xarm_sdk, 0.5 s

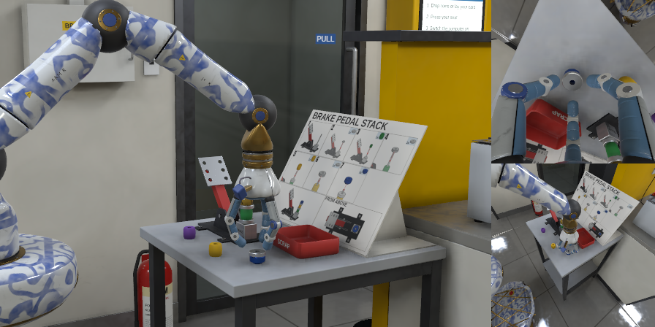R 581 22 887, 1 1 -100, -36 93 1, 44, tips 0 -30 146, 26 15 147, -26 15 147. Camera 172 -1291 1271, 28 95 -16, 96 -28 0
arm.set_servo_cartesian([580.6, 22.2, 887.5, 179.6, 0.5, -158.9])
arm.set_gripper_position(261)
arm.move_thumb(0.0, -29.9, 146.3)
arm.move_index(26.0, 15.1, 146.6)
arm.move_middle(-25.7, 14.7, 146.7)

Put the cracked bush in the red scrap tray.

arm.set_servo_cartesian([591.3, 94.7, 965.9, 179.6, 0.4, -158.9])
arm.set_gripper_position(264)
arm.move_thumb(0.0, -30.3, 146.2)
arm.move_index(25.7, 15.1, 146.6)
